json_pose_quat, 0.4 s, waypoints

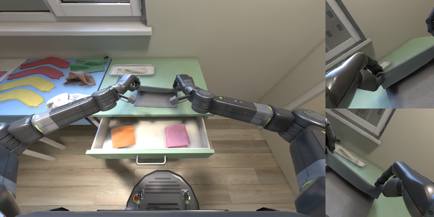R 574 -65 860, 51 26 -82, 82 14 55, 0, tips 8 47 122, 19 50 125, 4 63 124, -13 52 122, -28 54 109. L 590 139 851, 51 -26 -82, -81 18 -56, 0, tips 17 -43 122, 22 -57 125, 4 -55 123, -13 -52 122, -28 -54 109. Base. Head 0 48. Camera 129 1 1291, 58 0 -82, 0 -100 0
{"right": {"position": [0.574, -0.065, 0.860], "rotation": [0.121, 0.596, 0.746, 0.272], "gripper": 0.000, "thumb": [0.008, 0.047, 0.122], "index": [0.019, 0.050, 0.125], "middle": [0.004, 0.063, 0.124], "ring": [-0.013, 0.052, 0.122], "little": [-0.028, 0.054, 0.109]}, "left": {"position": [0.590, 0.139, 0.851], "rotation": [0.128, -0.582, 0.756, -0.272], "gripper": 0.000, "thumb": [0.017, -0.043, 0.122], "index": [0.022, -0.057, 0.125], "middle": [0.004, -0.055, 0.123], "ring": [-0.013, -0.052, 0.122], "little": [-0.028, -0.054, 0.109]}, "base": [0.000, 0.000, 0.000], "head": [0.000, 0.837]}

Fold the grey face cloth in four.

{"right": {"position": [0.551, -0.064, 0.842], "rotation": [0.166, 0.573, 0.745, 0.298], "thumb": [0.017, 0.063, 0.116], "index": [0.019, 0.037, 0.120], "middle": [0.004, 0.061, 0.123]}, "left": {"position": [0.571, 0.141, 0.835], "rotation": [0.171, -0.559, 0.754, -0.299], "thumb": [0.018, -0.056, 0.116], "index": [0.021, -0.046, 0.121], "middle": [0.004, -0.053, 0.123]}, "head": [-0.002, 0.837]}
